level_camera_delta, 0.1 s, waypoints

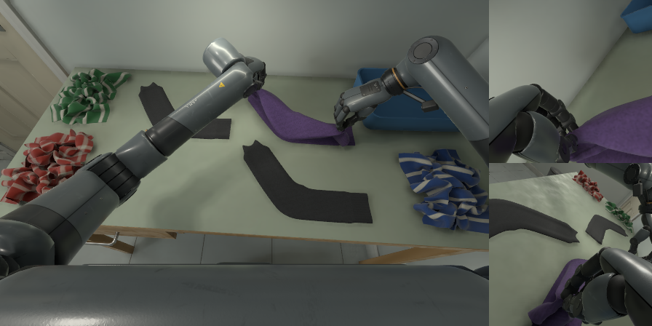R 285 488 402, 1 100 1, -100 1 3, 0, tips 17 51 122, 25 60 124, 6 48 125, -13 49 121. L 33 495 556, 8 99 13, -50 15 -85, 0, tips 18 -50 119, 25 -64 124, 6 -61 124, -14 -59 121. Base. Head 0 60. Camera 1369, 0 87 50, 100 0 0

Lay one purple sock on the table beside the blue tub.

R515505513500499502500t503521489i498487495m500491494r500501500 L507506511502500499500t502486493i499512496m500507497r500500500 B500500500 E499496
